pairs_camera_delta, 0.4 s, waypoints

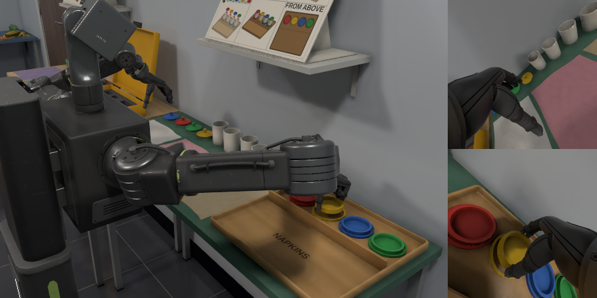R 286 141 1156, 0 91 41, 81 -24 53, 69, tips 12 -2 105, 20 80 106, 5 80 105, -8 36 47, -18 35 43. L -229 -159 1491, 0 91 41, -81 24 -53, 81, tips 13 10 103, 18 -89 104, 3 -90 105, -11 -90 102, -24 -88 86. Base. Camera 645, 0 -91 -41

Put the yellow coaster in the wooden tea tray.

R: position x=-1 y=+4 z=+2 rotation rx=+0.0 ry=+0.0 rz=-0.1 grip=-15 thumb thumb_x=+0 thumb_y=+12 thumb_z=+1 index index_x=+0 index_y=-5 index_z=+1 middle middle_x=+0 middle_y=-7 middle_z=+0 ring ring_x=+0 ring_y=+0 ring_z=+0 little little_x=+0 little_y=+0 little_z=+0 | L: position x=+0 y=+0 z=+0 | base forward=+0 left=+0 turn_left=+0.0
